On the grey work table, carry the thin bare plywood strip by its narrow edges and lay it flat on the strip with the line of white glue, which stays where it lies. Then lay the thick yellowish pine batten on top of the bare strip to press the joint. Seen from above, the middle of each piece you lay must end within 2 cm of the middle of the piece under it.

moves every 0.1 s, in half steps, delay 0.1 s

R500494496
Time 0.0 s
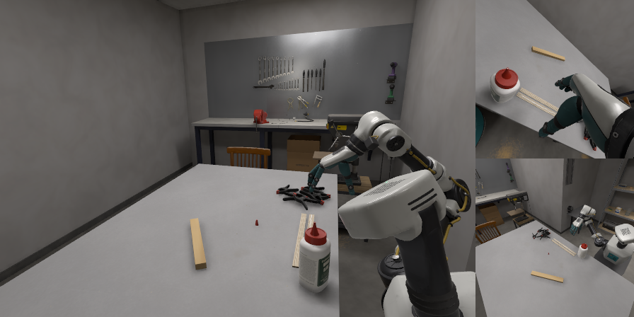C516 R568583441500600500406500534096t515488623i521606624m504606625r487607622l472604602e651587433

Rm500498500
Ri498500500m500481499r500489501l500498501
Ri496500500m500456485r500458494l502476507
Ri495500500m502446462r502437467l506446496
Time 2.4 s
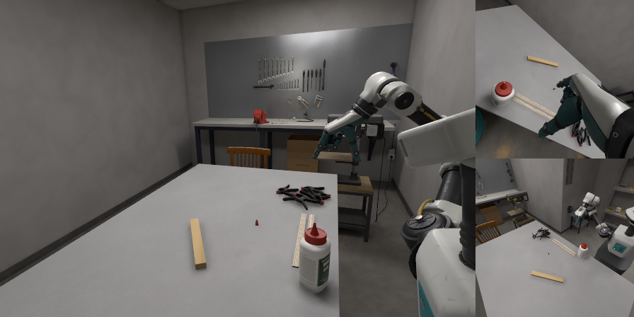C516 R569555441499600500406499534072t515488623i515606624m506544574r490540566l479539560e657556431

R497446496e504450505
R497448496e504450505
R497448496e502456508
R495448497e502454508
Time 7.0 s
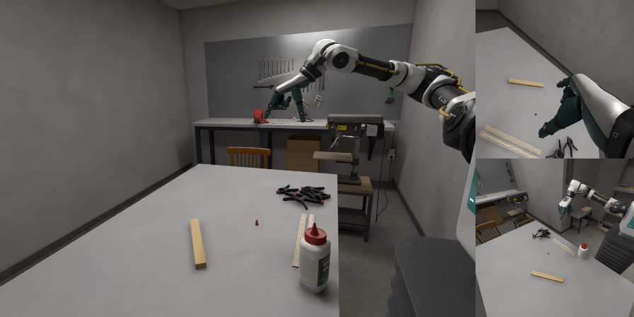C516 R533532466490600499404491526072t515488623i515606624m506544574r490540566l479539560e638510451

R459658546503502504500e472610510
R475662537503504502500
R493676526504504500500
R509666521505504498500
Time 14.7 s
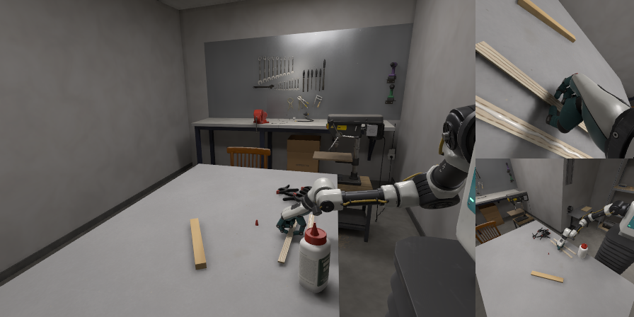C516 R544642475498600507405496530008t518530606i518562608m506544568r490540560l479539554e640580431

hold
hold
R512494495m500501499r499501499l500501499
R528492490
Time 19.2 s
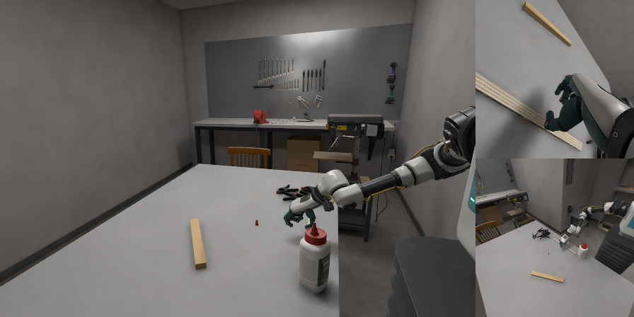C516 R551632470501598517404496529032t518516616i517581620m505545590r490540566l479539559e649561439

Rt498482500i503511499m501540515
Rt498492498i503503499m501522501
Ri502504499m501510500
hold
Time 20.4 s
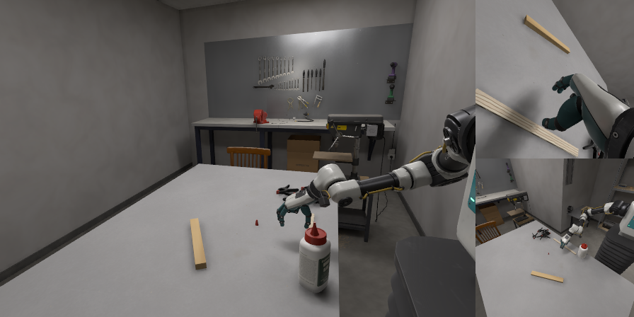C516 R544622462501598518404496529066t515508625i523588626m506590626r490540566l479539559e646569436

R420442435505494498500i500496500m500495500
R421452440508492498500t500502500i500499500m500498500
R418462445510492499500i500497500m500497500
R410466448513490498500t500503499m500498499
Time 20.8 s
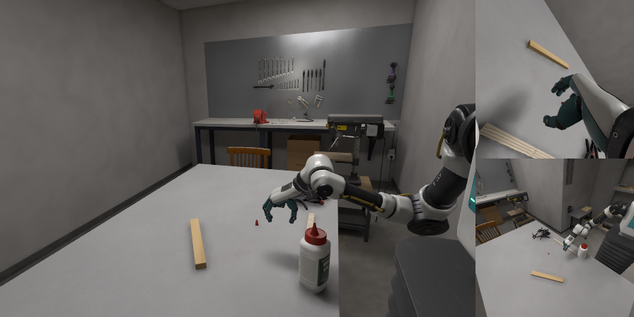C516 R529611450501597522403495524054t515513625i523582626m506582626r490540566l479539559e623596416

R400472449514486499500t500501500i500499500
R393480454517482498500t500499500
R389492461520480497500m500501500
R386502471523478497500
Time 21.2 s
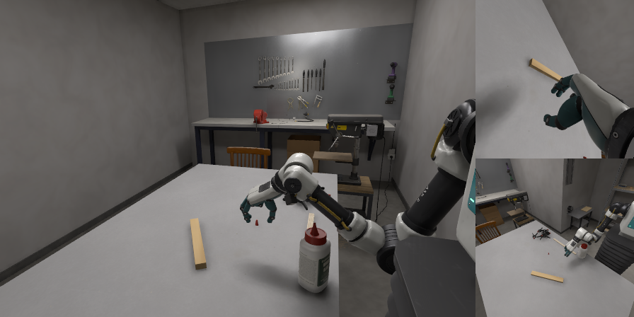C516 R509605441499595531401494515051t515514624i523581626m506580625r490540566l479539559e591604392

R386518478524478497500
R392534488526476498500
R400552495525476500500
R405564502525476500500
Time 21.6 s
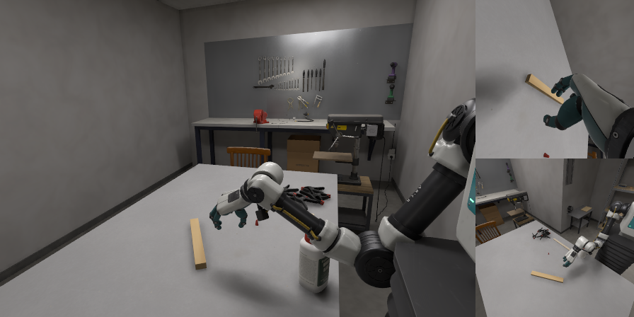C516 R486609437496589546400496499052t515513624i523581626m506581625r490540566l479539559e573599380

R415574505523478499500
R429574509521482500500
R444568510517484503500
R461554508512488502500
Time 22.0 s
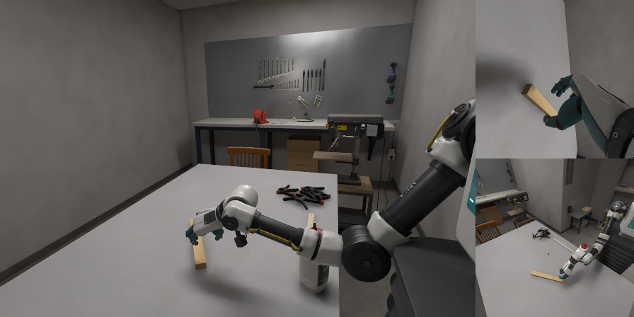C516 R468622438490581558401500483052t515513624i523581626m506581625r490540566l479539559e565594380

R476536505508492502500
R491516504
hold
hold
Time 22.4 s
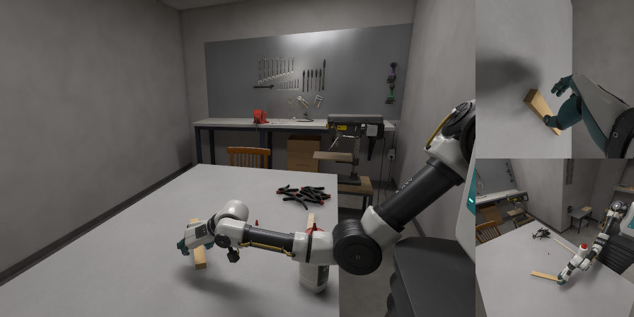C516 R461630439486577562403500477052t515513624i523581626m506581625r490540566l479539559e562591382

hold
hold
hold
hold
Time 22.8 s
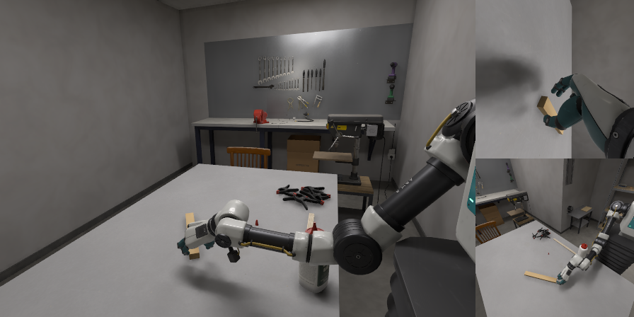C516 R462630440485577562403500477052t515513624i523581626m506581625r490540566l479539559e562591382

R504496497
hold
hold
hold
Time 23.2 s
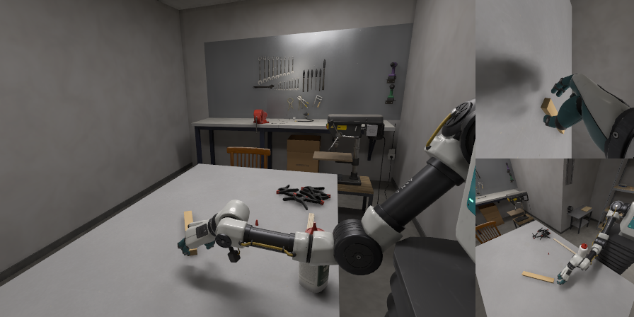C516 R462630440485577562403500477052t515513624i523581626m506581625r490540566l479539559e562592382

R490494513
R479490530498500499500
R468488546494500499500
R463490550490500497500
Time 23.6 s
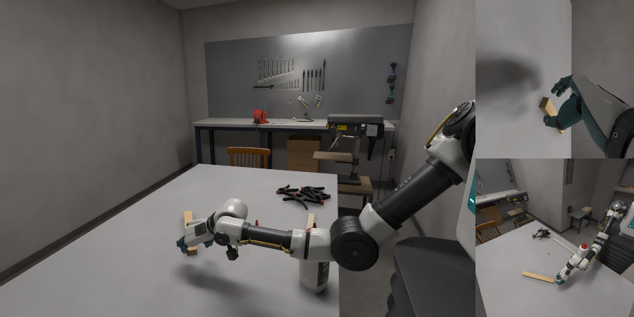C516 R460630443485577562403500477052t515513624i523581626m506581625r490540566l479539559e560589385

R470496545490500497500
R480502532491500500500
R490504513
R498496503497498501500
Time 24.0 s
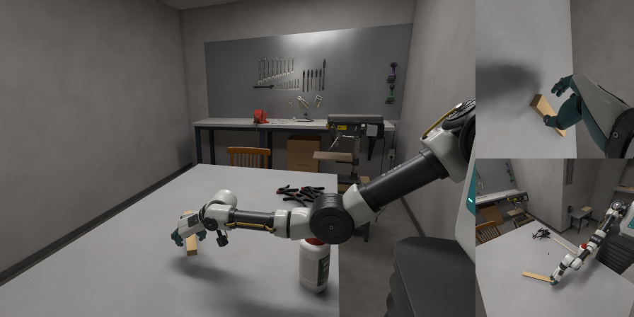C516 R454630452487581557403500477052t515513624i523581626m506581625r490540566l479539559e552579394

R502494497
R502494497500500500500
R502498497
hold
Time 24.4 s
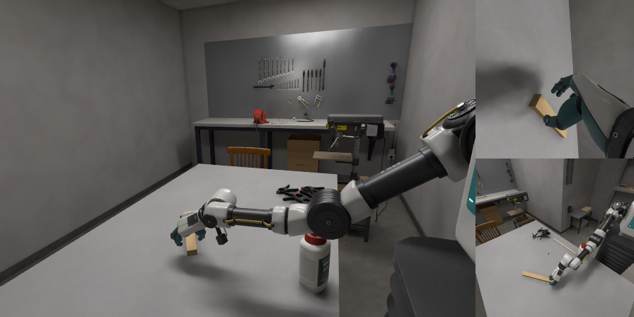C516 R453630452487582556403500477052t515513624i523581626m506581625r490540566l479539559e551577395

R503510499
R503532499
R502546501
R503538499
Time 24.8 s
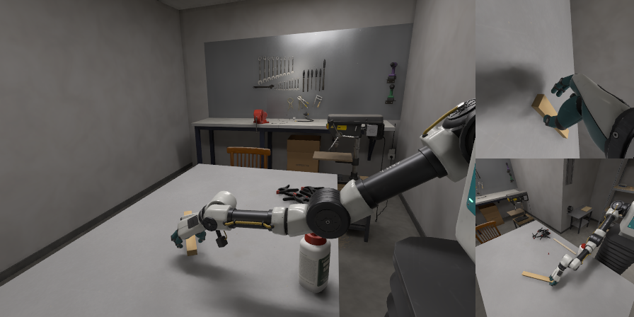C516 R453634453487582556403500477052t515513624i523581626m506581625r490540566l479539559e550577395

R501522498
R502508497
R502498497
hold
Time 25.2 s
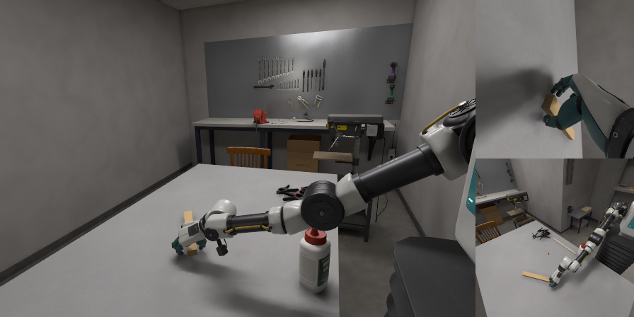C516 R453640453487582556403500477052t515513624i523581626m506581625r490540566l479539559e547572396

Rt500512500i500488500m500489501
hold
Rt500511500i501487500m500488500
Rt500498500
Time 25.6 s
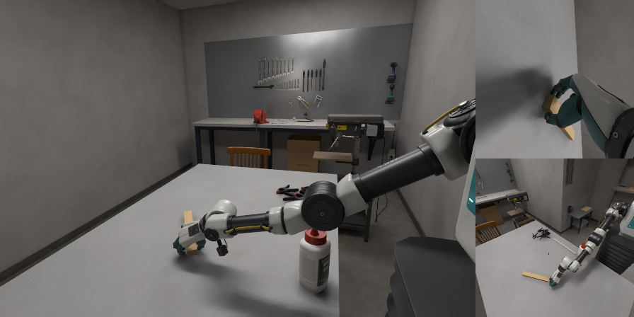C516 R453640453486582556403500477036t515521625i523572626m506572626r490540566l479539559e548573396

R504498497t500504499i500496499m500497499
Rt501518495i499492497m499493497r500500498l500500498
Rt503531490i499488496m499489495r500500497
Rt503532489i499486495m499487494r500500497l501500497
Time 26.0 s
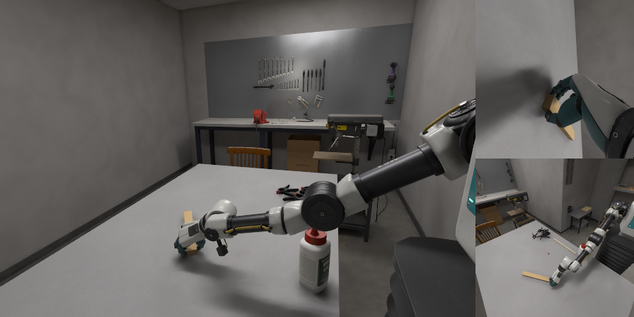C516 R453640453486582556403500477031t515522624i523568626m506568625r490540565l479539559e548573396

Ri498484495m500485494r500500497
Rr500500497l501501498
Rr500500497l500500498
Rr500500497l500500498
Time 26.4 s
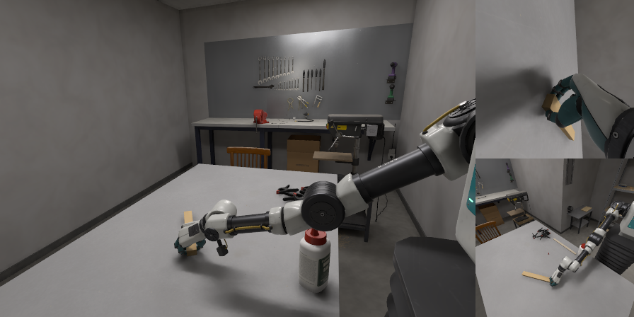C516 R453640453486582556403500477029t515524624i523568625m507568625r490540562l479540555e548573396

hold
R504496497500502500500r500501497l500501498
R506496494500506500500
R513496489500510500500t503527491i499485496m499487495l500501498
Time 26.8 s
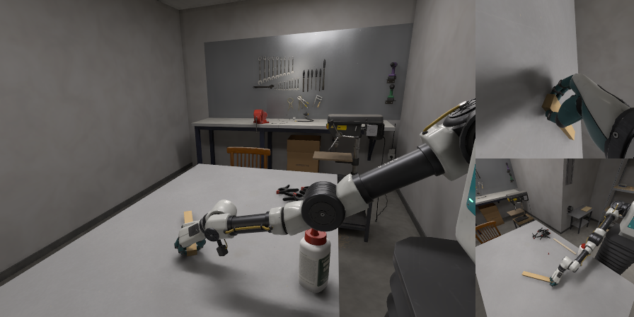C516 R453640453487582556403500478029t515524624i523568625m507568625r490541558l478540553e548573396

R521496482500516500500t503529490m499486495r500501499
R531498478501524498500t503530490i499484496m499485495l500501499
R535498474501528498500r500501499
R536498472500530500500r500501499
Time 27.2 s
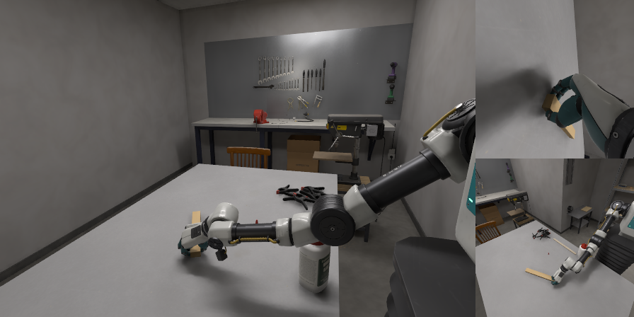C516 R458640450494582557400500490029t515524624i524568625m507569625r490542557l478542551e552580392

R536498472502530501500
R536498472503530499500
R536498472501532498500
R537498475500532500500
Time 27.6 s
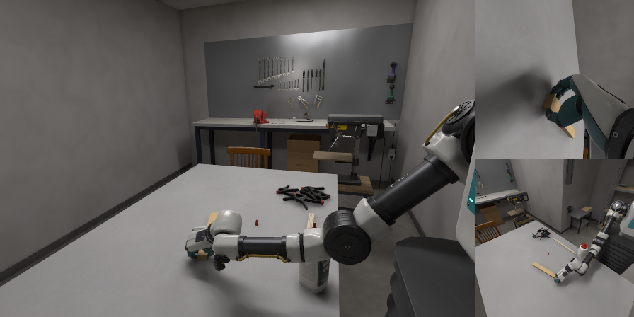C516 R465640445506582557401500510029t515524624i524568625m507569625r490542556l478542551e558587385

R534498476500528500500t504529490r499501500
R531498476501526498500
R524498481501520498500
R517498486501514498500
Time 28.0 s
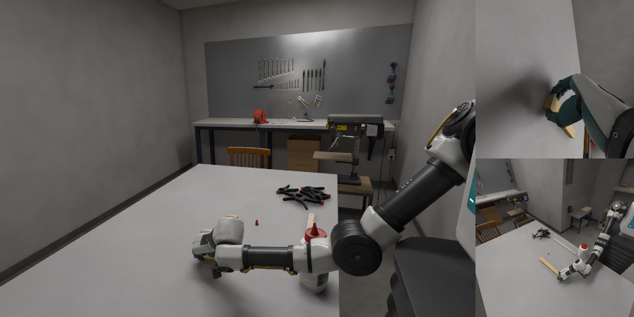C516 R472640440516582555404499529029t515524624i524568625m507568625r490543556l478542551e561590380

hold
R505498496498504499500
R502498497
hold
